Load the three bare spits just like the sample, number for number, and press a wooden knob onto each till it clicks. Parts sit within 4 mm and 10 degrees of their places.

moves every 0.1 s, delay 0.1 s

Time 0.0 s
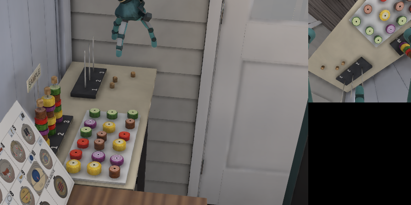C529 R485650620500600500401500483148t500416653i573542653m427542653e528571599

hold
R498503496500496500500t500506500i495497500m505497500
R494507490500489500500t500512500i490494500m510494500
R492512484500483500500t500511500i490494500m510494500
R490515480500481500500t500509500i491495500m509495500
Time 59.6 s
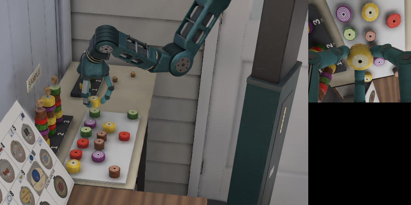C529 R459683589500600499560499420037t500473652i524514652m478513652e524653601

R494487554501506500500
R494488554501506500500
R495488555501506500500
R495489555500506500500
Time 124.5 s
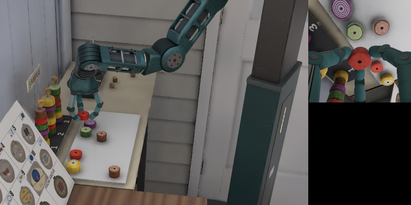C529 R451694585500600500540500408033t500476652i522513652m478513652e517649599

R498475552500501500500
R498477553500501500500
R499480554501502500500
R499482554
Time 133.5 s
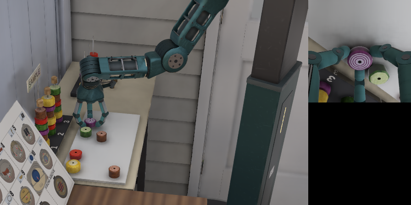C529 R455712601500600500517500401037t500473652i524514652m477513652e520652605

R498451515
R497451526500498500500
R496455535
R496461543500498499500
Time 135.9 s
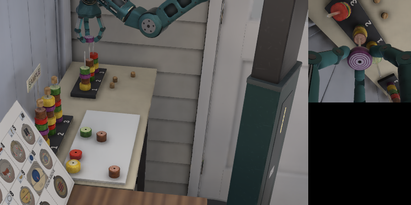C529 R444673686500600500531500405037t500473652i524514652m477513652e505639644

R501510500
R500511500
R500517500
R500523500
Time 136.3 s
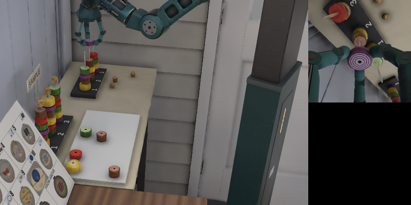C529 R444678687500600500531500405037t500473652i524514652m477513652e507640644

R500529500
R500530500
R500525500
R501517500
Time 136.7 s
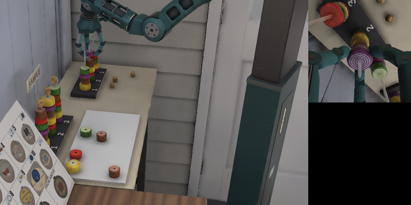C529 R444690687500600500531500405037t500473652i524514652m477513652e509642643

R501508500
R500503500
R500500500
hold
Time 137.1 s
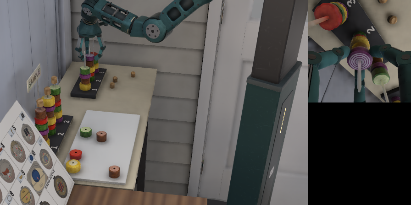C529 R444692687500600500530500405037t500473652i524514652m477513652e509642642

Rt500504499i495497499m505497499
R500500500t500501500i498499500m502499500
Rt500499500i501500500m499500500
Rt500499500
R499497500t500498499i502501499m499501499
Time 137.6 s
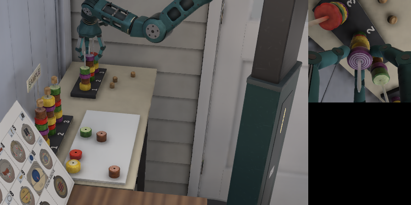C529 R444692687500600500531500405039t500472653i525514653m476514653e509643642

R499486500t500498500i502501500m498501500
R499473500500499500500t500494500i505503500m494503500
R501459497t500494500i505503500
R502451491500499500500t500495500m495503500
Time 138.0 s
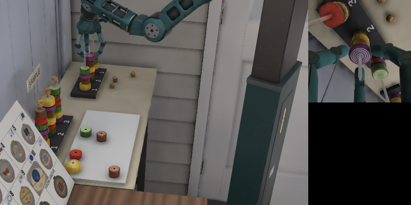C529 R444685686500600500531500405047t500468652i528516652m472516653e508641643

R505458475500498500500i502501500
R508473458
R510492447499498499500
R511503443499497499500
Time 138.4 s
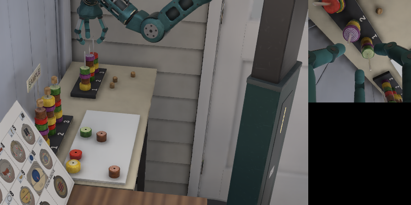C529 R447669674499600501533501406054t500465652i531518652m469518653e508644636

R511512442500497499500
R511516444500497499500
R511519445
R511520446499497500500
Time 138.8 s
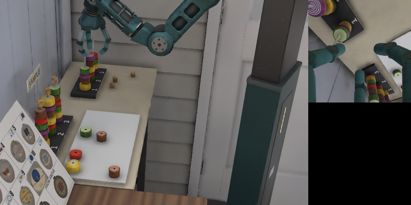C529 R452674651500600501537501407054t500465652i531518652m469518653e515651624

R510522446499497500500
R510523447499497500500
R510524447500497499500
R511525448500497499500
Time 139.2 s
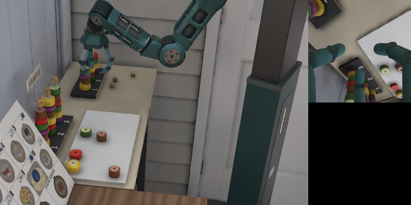C529 R456684628500600500541501409054t500465652i531518652m469518653e524655615

R510526448499497500500
R510526448499498500500
R510526449499498500500
R510527449499498500500
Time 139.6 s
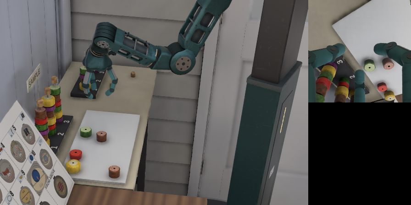C529 R461694607500600501544501410054t500465652i531518652m469518653e529657608

R510527450499498500500
R509526451500498500500
R507521460
R505515471499499500500
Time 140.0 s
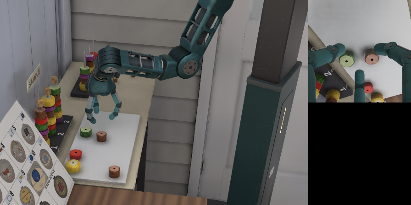C529 R465705586500600501547501412054t500465652i531518652m469518653e530656601

R503508486
R501503496
hold
hold
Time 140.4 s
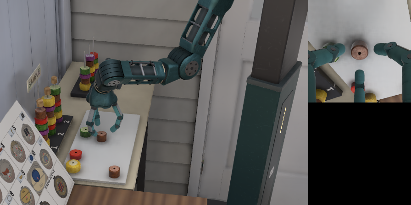C529 R466709581500600500547500412054t500465652i531518652m469518653e530656600

R500505500t500502500i498499500m503499500
R500511500t500504500i496498500m504497500
R500513500t500504500
R500511500t500504500i496498500m504497500
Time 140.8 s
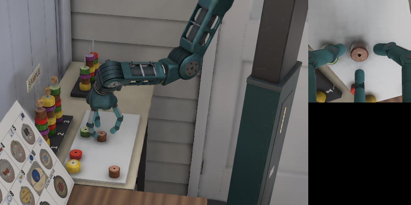C529 R466712581500600500547500412049t500467652i528516652m471517653e531656600

R500510500t500504500i496498500m504497500
R500508500t500504500i496498500m504497500
R500505500t500504500i496498500m504497500
Rt500504500i496498500m504497500
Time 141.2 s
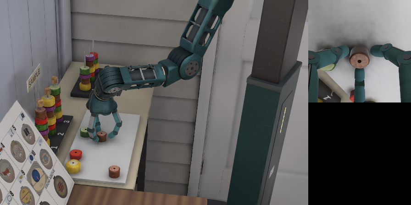C529 R466715581500600500547500412039t500472652i524514652m476514653e531656600

Rt500504500i496498500m504497500
Rt500504500i496498500m505497500
Rt500504500i496498500m505497500
Rt500500501i499500500m501499499
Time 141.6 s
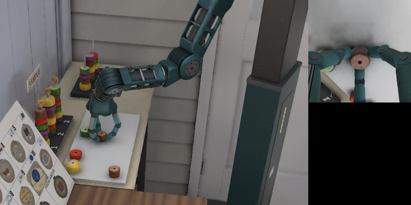C529 R466716581500600500547500412030t500476652i520512652m480512653e530656600

R500498500t500503498i496497498m505497497
R500487500t500505498i493496497m508496496
R500474502t500506497
R498462511t500505498m507496497
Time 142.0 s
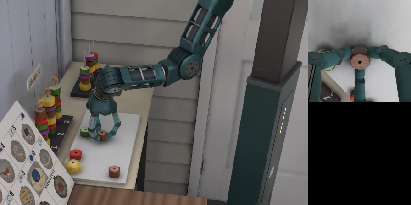C529 R466712581500600500547500412028t500477652i520511652m481511652e531656600

R497456523
R495459536500501500500
R494466545
R493472550
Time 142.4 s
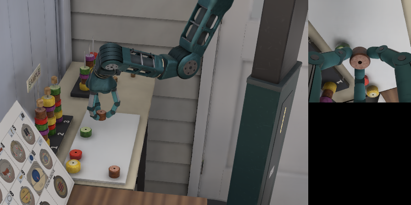C529 R465695591500600500547500411028t500477652i519511652m481511652e529657605

R492475552501501500500
R492477553501502500500
R492479553t500503499i495497498m505497498
R492481554500501500500i496498498m504497498
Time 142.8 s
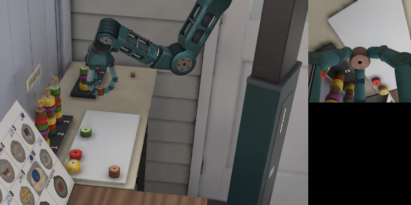C529 R461685613500600500545500411028t500477652i519511652m481511652e526656612

R491483555500502500500
R491484555
R492485555501501500500
R492486556501501500500
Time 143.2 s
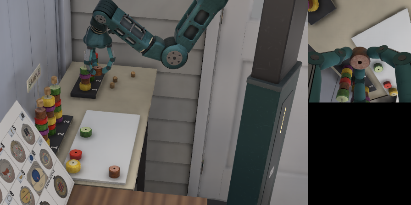C529 R457678636500600499543499410028t500477652i519511652m481511652e520654621

R492487556501502500500
R491488556
R491489556i496497498m505497498
R492491557500501500500
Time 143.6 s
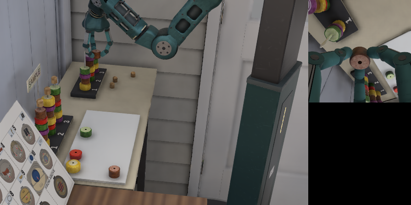C529 R453672659500600500542500409028t500477652i519511652m481511652e514649632

R492492557500502500500i495497498
R492494557t500504499i495496498m506496498
R492495556501501501500t500505498
R492498556501501501500i494496498
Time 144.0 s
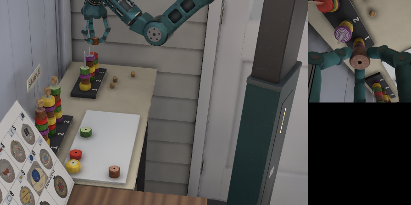C529 R449670683501600499540499408028t500477652i519511652m481511652e508641645

R492501554
R494504544m506496497
R496505532501501501500
R497504516
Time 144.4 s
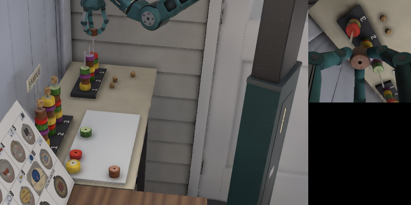C529 R446670704501600499539499408028t500477652i519511652m481511652e505633655

hold
Rt500503499i496497498m504497498
Ri496497498
Ri496497498
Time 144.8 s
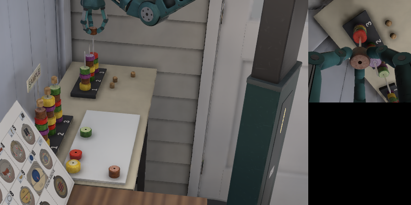C529 R446671706500600500539500408028t500477652i519511652m481511652e505633655

Ri496497498
R500502500
R500505500
R501509500
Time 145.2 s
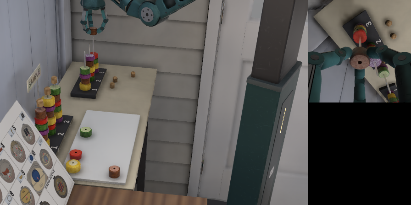C529 R446672706500600500539500408028t500477652i519511652m481511652e505633655

R500511500
R500515500
R500522500
R500530500
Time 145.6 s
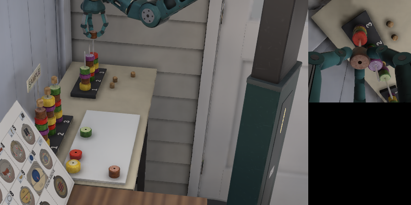C529 R446677706500600500539500408028t500477652i519511652m481511652e507634655

R500534500
R500531500
R500523500
R500513500
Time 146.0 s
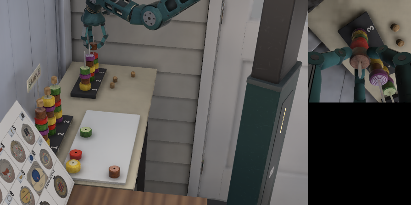C529 R446690706500600500539500408028t500477652i519511652m481511652e508636654

R500505500
hold
hold
R500500500t500502499i497498499m503498499
R500501500t500501500i499499500m501499500
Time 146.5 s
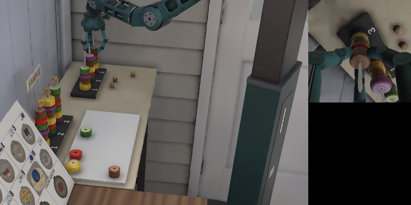C529 R446693706500600500539500408028t500477652i519511652m481511652e508636654

Rt500499500i501500500m499500500
R500497500t500499500i501501500m499501500
R501486500t500498500i502501500m498501500
R500474501500499500500t500497500i502501500m498501500
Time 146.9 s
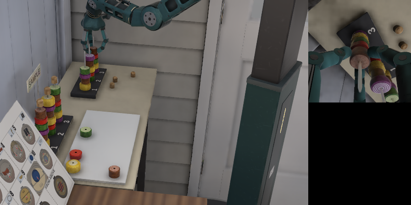C529 R446691706500600500539500408032t500475652i521512652m479512653e508636654

R500460500500496500500t500494500i505503500m495503500
R500452496500494499500t500490500i509505500m490506500
R501458481500492500500
R501471464500491500500i506503500
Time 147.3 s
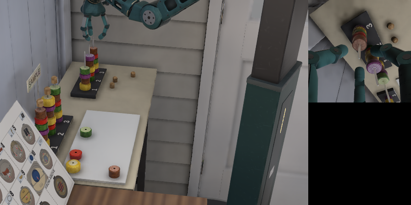C529 R446673704499600501546501411050t500466652i528516652m471517653e507635653

R502484450499490499500
R502491444499489499500
R502498441499488499500
R502501441500487499500
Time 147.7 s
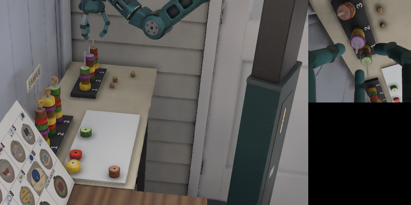C529 R447668682500600500559501419055t500465652i531518653m469518653e510643643

R502504442500487500500
R502505442499486500500
R502506442499486499500
R501507442499485499500
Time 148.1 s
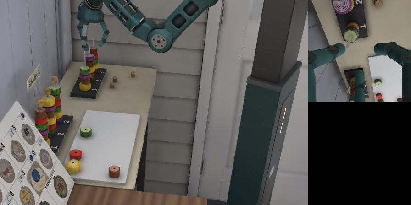C529 R448670658500600501574501432055t500465652i531518653m469518653e514649631

R501509443499485500500
R501510443499485500500
R501511443500485500500
R501512444500485500500
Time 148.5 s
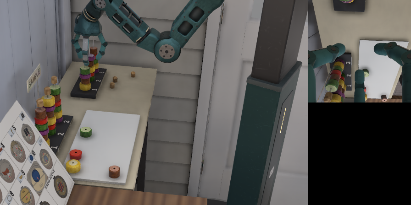C529 R449674633500600501587500450055t500465652i531518653m469518653e519653621

R501513444499485500500
R500514444499486500500
R501516445499486500500
R500517445499486500500
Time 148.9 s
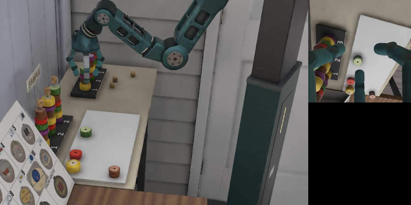C529 R450680610500600501595500469055t500465652i531518653m469518653e523655613

R500518445499486500500
R500519446500487500500
R499521447500488500500
R498523447499488500500
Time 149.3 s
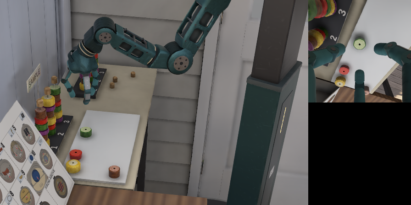C529 R450688587500600501599500488055t500465652i531518653m469518653e525655606

R498525448499489500500
R498527450499489500500
R498530452499491500500
R497530455499492501500
